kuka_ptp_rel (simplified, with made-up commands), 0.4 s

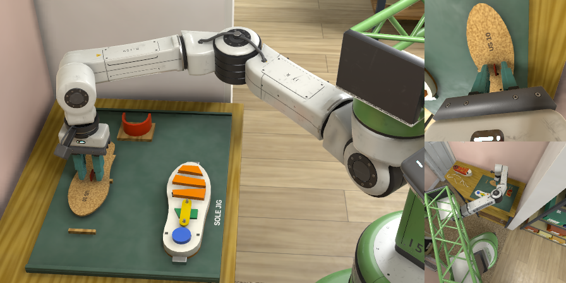R joints 97 96 -97 66 -82 86 -72, 621 -519 43, 1 0 -100, 65 -76 0, 28. Torso joints 304. Base. Camera 1080 375 939, -52 -57 -64, -73 68 -1

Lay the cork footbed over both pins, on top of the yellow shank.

PTP_REL {A1 -0.01, A2 -0.22, A3 -0.13, A4 -0.14, A5 -0.10, A6 -0.13, A7 -0.36}
GRIP(0.0)
